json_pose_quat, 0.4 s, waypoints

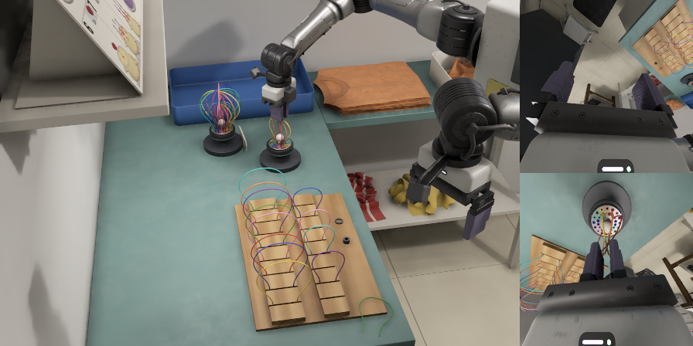R 314 -600 987, 0 0 -100, -96 -28 0, 13. L 620 213 1327, 0 0 -100, 0 -100 0, 94. Base. Camera 1278 666 1976, -46 -65 -60, -80 59 -3
{"right": {"position": [0.314, -0.600, 0.987], "rotation": [0.001, 0.800, -0.600, 0.001], "gripper": 0.013}, "left": {"position": [0.620, 0.213, 1.327], "rotation": [0.000, -1.000, 0.000, 0.000], "gripper": 0.094}, "base": [0.000, 0.000, 0.000]}

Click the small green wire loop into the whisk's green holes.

{"right": {"position": [0.328, -0.553, 1.000], "rotation": [0.001, 0.807, -0.591, 0.002], "gripper": 0.022}}
